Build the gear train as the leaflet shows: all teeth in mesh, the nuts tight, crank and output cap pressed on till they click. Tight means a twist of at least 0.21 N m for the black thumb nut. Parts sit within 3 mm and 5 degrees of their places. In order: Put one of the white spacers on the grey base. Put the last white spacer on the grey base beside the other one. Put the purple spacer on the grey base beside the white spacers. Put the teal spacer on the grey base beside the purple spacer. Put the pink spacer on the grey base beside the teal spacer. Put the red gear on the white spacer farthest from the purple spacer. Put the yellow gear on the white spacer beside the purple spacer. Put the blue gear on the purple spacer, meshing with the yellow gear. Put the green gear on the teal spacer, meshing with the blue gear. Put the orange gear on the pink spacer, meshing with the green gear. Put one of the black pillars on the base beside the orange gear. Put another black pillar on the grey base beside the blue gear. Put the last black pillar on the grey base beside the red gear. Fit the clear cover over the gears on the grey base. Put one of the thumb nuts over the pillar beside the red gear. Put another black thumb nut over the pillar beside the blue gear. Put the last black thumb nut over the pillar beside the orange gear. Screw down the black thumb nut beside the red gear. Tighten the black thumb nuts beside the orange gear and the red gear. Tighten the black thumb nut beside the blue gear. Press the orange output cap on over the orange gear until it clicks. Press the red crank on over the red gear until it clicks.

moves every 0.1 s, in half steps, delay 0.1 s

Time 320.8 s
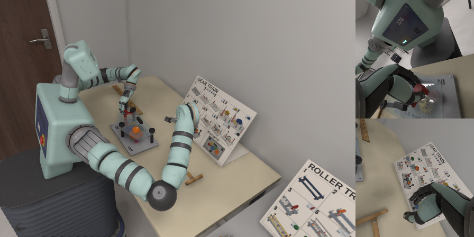C536 R526657439500600500543500590028t513519605i520559605m505560605e499647355 L445670498500600500524500597018t513477604i520447606m506446605e402653563

Re491496505 L497500500e485490486
R497500500e491496505 Le482488486
Re488494505 Le483486483
Re487492506 Le481484482
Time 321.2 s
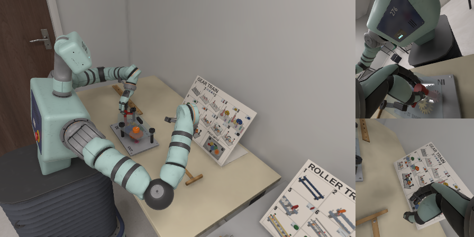C536 R526658439500600500543500590028t513519605i520559605m505560605e496645355 L445670498500600500524500597018t514477604i520447606m506446605e398650560

Re485492508 Le481484482
Re485492508 Le483484481
Re485490508 Le483482481
Re484490506 Le483482481
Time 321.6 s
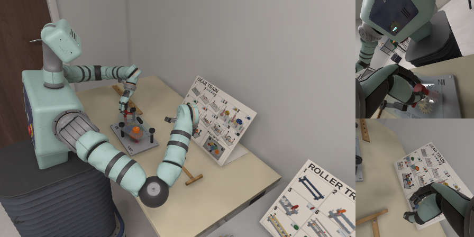C536 R526658439500600500543500590028t513519605i520559605m505560605e493643355 L445670497499600500524501597018t514477604i520447606m506446605e395647557

Re483488507 Le486482481
R497498500499502499500e483488507 Le486482481
R497496500e484488509 Le487482479
R497496500500500500500e483488507 Le487482479
